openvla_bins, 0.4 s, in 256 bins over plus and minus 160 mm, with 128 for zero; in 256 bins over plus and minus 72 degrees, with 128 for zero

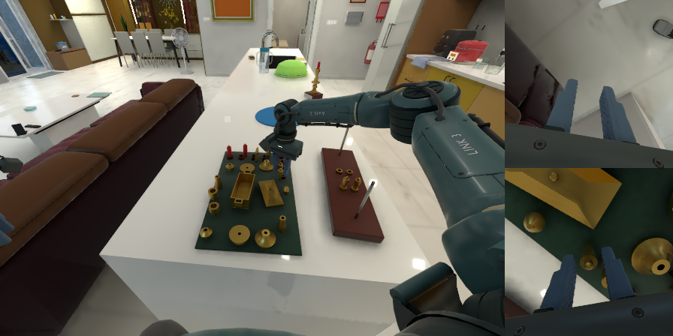R 98 6 690, 0 79 62, -81 -36 46, 30. L -522 137 416, -1 79 61, 59 50 -63, 27. Base. Head -22 38. Camera 486, 0 -79 -62

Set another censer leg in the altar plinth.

128 133 132 128 128 128 69 128 128 128 128 128 128 62 128 128 128 128 128
